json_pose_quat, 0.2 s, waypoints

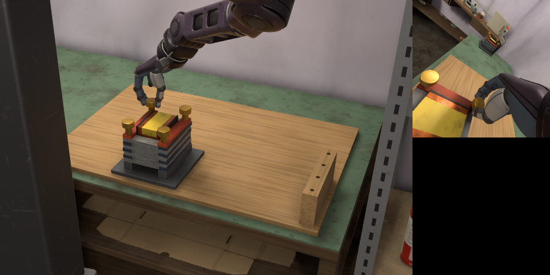R 445 -46 132, 0 -1 -100, 37 93 0, 17, tips 10 23 104, 20 51 105, 7 53 106, -9 36 47, -18 36 43. Base. Camera -607 -414 700, 84 19 -51, 23 -97 1
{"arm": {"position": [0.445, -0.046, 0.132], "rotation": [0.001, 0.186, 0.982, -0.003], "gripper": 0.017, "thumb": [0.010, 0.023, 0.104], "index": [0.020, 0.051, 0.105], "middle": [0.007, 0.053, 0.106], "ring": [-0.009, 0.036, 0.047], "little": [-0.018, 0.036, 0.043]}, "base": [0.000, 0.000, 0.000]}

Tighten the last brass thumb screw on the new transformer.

{"arm": {"position": [0.445, -0.047, 0.132], "rotation": [0.001, 0.297, 0.955, -0.003], "gripper": 0.002, "thumb": [0.014, 0.049, 0.095], "index": [0.018, 0.040, 0.101], "middle": [0.004, 0.039, 0.099], "little": [-0.018, 0.035, 0.043]}}
